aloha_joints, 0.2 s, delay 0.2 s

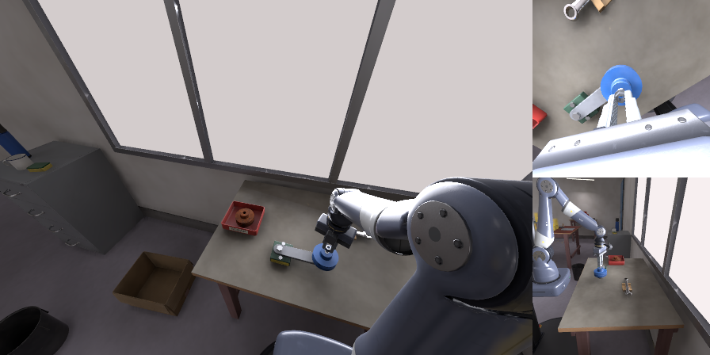R joints -9 20 106 0 55 -150, 403 56 133, -1 0 -100, -36 -93 1, 16. Torso joints 468. Base. Camera 24 177 706, 75 21 -62, 27 -96 0
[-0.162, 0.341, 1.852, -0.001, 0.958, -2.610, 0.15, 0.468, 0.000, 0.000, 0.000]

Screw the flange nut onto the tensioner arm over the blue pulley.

[-0.160, 0.350, 1.860, -0.001, 0.941, -2.611, 0.00, 0.468, 0.000, 0.000, 0.000]
